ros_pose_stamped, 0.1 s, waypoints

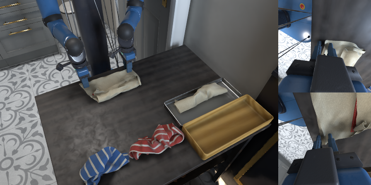R 329 -192 14, 0 0 -100, 100 0 0, 24. L 328 44 13, 0 0 -100, 100 0 0, 24. Base. Camera 1104 -284 790, -58 30 -76, 46 89 -1
right_pose: {position: {x: 0.3287, y: -0.1921, z: 0.0141}, orientation: {x: -0.707, y: -0.708, z: -0.001, w: 0.000}}
right_gripper: {position: 0.0239}
left_pose: {position: {x: 0.3276, y: 0.0441, z: 0.0135}, orientation: {x: 0.707, y: 0.707, z: 0.002, w: 0.001}}
left_gripper: {position: 0.0241}
base: {forward: 0.0000, left: 0.0000, turn_left: 0.000}

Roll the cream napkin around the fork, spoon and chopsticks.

right_pose: {position: {x: 0.3297, y: -0.1921, z: 0.0100}, orientation: {x: -0.702, y: -0.712, z: -0.002, w: 0.002}}
right_gripper: {position: 0.0209}
left_pose: {position: {x: 0.3277, y: 0.0442, z: 0.0085}, orientation: {x: 0.706, y: 0.709, z: 0.002, w: 0.001}}
left_gripper: {position: 0.0211}
base: {forward: -0.0004, left: -0.0002, turn_left: 0.000}
